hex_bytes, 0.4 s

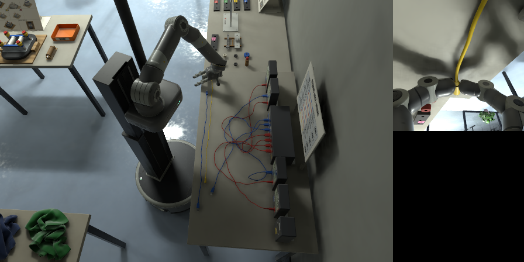R -26 1494 1330, -22 89 39, -96 -12 -27, 4, tips 0 -17 159, 30 115 165, 0 11 160, -30 113 167. Base. Camera 1507, -7 86 51, 100 8 0

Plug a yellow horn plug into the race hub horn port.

727842638800800800FFF80080080080077E84C800800800800787841800800800
